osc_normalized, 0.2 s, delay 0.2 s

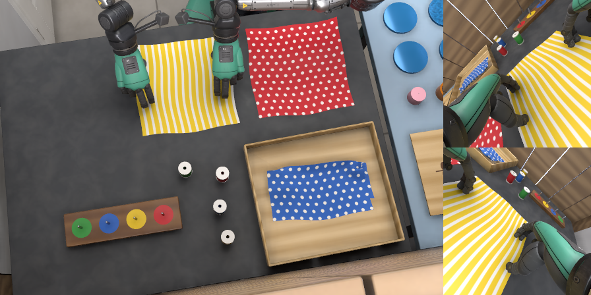R 429 -368 15, 1 1 -100, 100 8 1, 62, tips 14 8 124, 24 85 125, 6 85 125, -10 40 66, -21 39 60. L 437 -171 15, 1 0 -100, -99 12 -1, 62, tips 15 -9 124, 24 -85 125, 6 -85 125, -10 -40 66, -21 -39 59. Base. Camera 937 -260 1327, -24 5 -97, 17 99 1

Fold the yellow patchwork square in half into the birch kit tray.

[0.004, -0.002, 0.002, 0.000, 0.000, 0.000, -0.15, 0.000, 0.025, -0.002, 0.000, -0.025, 0.000, 0.000, -0.026, -0.001, 0.000, 0.000, 0.000, 0.000, 0.000, 0.000, 0.007, 0.001, 0.001, 0.000, 0.000, 0.000, 0.06, -0.003, -0.028, 0.001, 0.000, 0.026, 0.000, 0.000, 0.026, 0.000, 0.000, 0.000, 0.000, 0.000, 0.000, 0.000, 0.000, 0.000, 0.000]
